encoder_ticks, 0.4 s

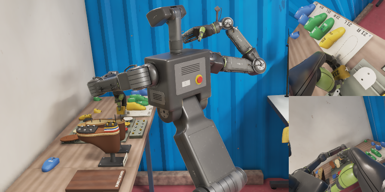R joints 131 118 -57 139 -21 71 -117, 131 -208 485, -11 91 -40, 98 15 8, 96, tips 15 -12 123, 21 106 124, 4 106 125, -13 107 122, -28 104 102. L joints 75 13 -82 66 76 -73 -4, 542 25 60, -21 32 -93, -52 77 38, 31, tips 15 -24 124, 24 -70 125, 6 -69 125, -10 -43 56, -22 -42 51. Torso joints 461. Base. Camera -1081 1007 694, 78 -56 -29, -61 -79 -9
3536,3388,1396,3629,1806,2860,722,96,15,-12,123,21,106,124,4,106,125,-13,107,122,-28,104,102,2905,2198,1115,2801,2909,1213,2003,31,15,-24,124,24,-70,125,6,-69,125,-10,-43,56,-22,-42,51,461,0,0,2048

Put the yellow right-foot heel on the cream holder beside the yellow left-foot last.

3537,3388,1396,3633,1807,2858,723,96,15,-12,123,21,106,124,4,106,125,-13,107,122,-28,104,102,2922,2048,1100,2624,2887,1229,2111,16,18,-50,116,22,-55,121,5,-56,120,-10,-43,56,-21,-41,51,462,0,0,2048
